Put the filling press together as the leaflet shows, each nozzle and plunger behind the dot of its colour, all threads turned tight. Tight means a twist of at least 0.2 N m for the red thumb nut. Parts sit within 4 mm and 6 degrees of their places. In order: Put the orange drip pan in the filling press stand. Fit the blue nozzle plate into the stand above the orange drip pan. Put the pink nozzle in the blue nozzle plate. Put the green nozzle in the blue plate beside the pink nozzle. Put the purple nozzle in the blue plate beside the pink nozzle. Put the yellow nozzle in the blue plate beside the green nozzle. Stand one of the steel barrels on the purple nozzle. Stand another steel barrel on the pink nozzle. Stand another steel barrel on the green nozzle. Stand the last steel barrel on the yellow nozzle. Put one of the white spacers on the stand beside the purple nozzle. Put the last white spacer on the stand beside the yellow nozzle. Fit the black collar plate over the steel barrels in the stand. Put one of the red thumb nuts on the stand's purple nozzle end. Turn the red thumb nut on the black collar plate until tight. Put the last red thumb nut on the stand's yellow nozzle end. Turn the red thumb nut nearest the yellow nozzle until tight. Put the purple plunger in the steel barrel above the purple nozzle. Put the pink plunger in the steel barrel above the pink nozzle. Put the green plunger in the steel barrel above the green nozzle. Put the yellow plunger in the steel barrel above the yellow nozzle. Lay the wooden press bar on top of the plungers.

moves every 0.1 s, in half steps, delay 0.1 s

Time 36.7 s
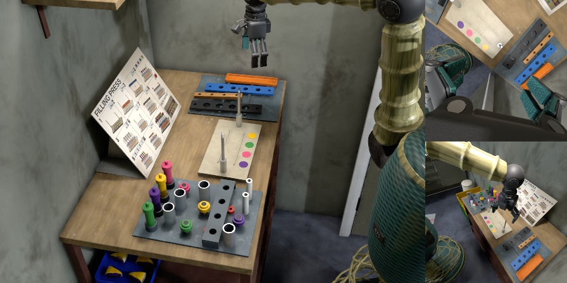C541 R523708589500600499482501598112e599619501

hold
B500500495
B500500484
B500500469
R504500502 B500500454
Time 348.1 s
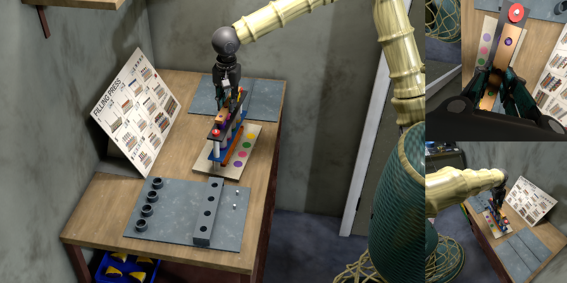C541 R499730555500600499406500535025e610637580

R500502500500500500500
hold
hold
R498502499500500500510
R498502499500500500507
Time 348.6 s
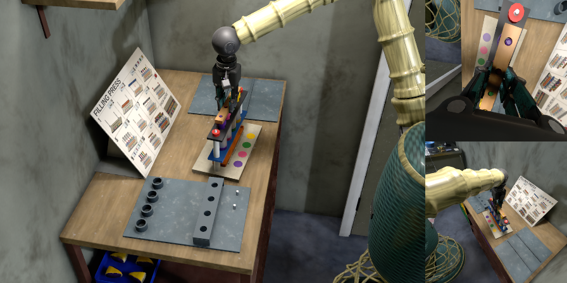C541 R499730555500600499406500535025e610637580

hold
R500502500
hold
hold
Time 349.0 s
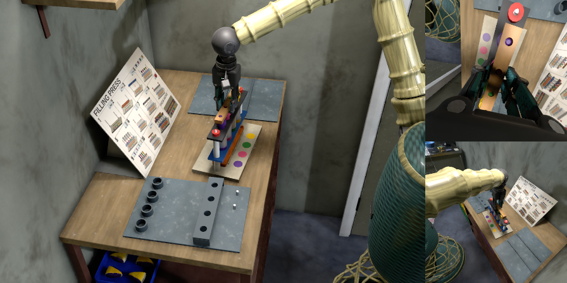C541 R498731555500600499406500535032e610637580

hold
R501476498
R501450498500500500540
R509428496500500500540
R518422492500500500540
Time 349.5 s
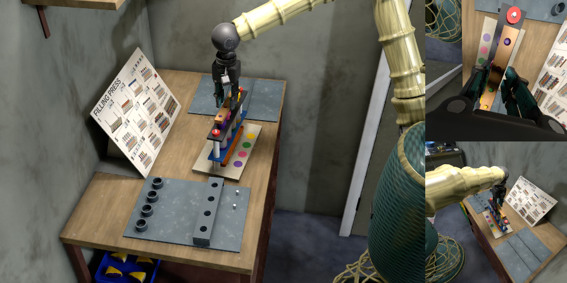C541 R498727555500600499406500535032e612636579

R535426485500500500536
R552436480e555482495
R552448480501500498500e550486500
R540462485
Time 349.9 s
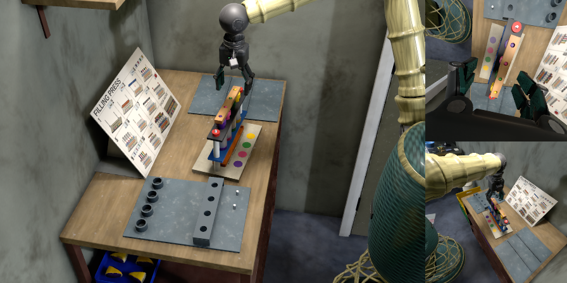C541 R506710552499600499406499535080e622632578

R524476490
R514486494
R508494498
hold
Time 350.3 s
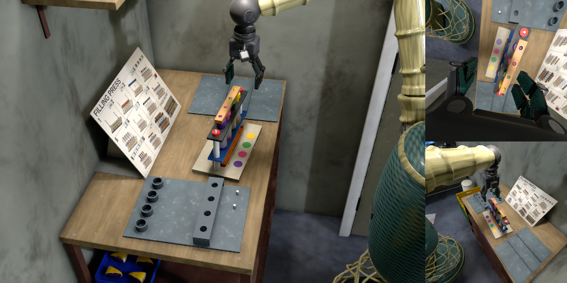C541 R512704550500600500406500535080e628631577

hold
hold
hold
hold
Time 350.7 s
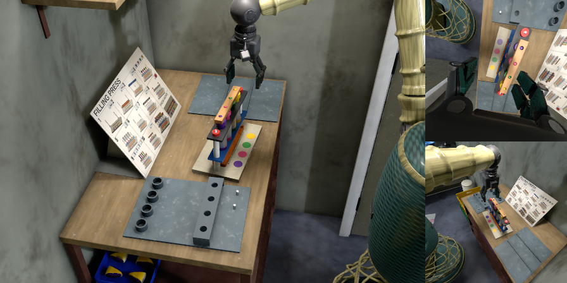C541 R513703550500600500406500535080e628631577

hold
hold
hold
hold
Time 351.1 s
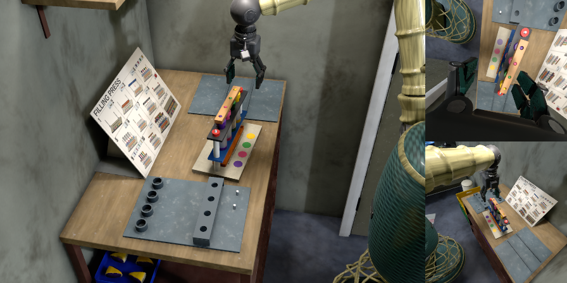C541 R513703550500600500406500535080e628631577

done
